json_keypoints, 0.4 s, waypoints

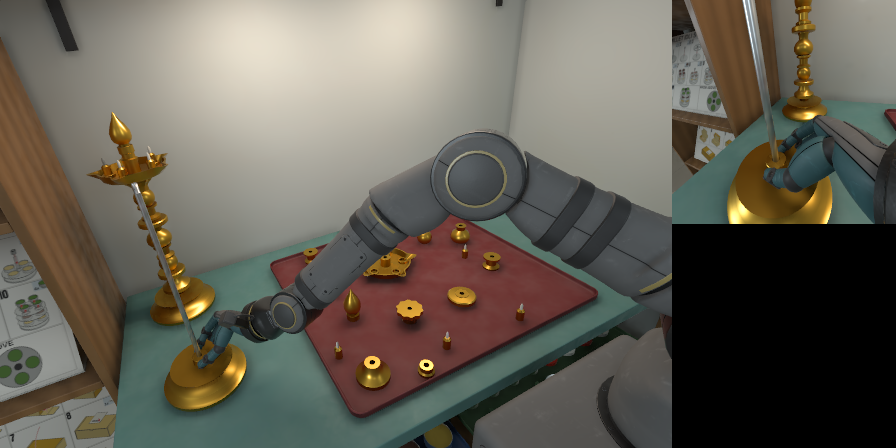R 498 476 913, -2 76 -65, 100 3 1, 14, tips 14 20 104, 15 55 106, 5 38 53. Base. Camera -24 417 1378, 82 -33 -47, -42 -90 -10
{"arm": {"points": [500.3, 384.3, 990.1, 481.0, 475.4, 912.5, 514.9, 476.5, 912.7], "thumb": [13.9, 20.0, 104.2], "index": [14.5, 55.3, 105.8], "middle": [5.4, 37.6, 52.6]}, "base": [0.0, 0.0, 0.000]}

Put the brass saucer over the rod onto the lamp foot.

{"arm": {"points": [500.2, 384.2, 989.1, 470.5, 474.9, 911.5, 524.9, 476.6, 911.7], "thumb": [12.8, 4.3, 104.2], "index": [13.4, 72.9, 104.8], "middle": [5.4, 35.6, 58.9]}, "base": [0.2, 0.1, 0.000]}
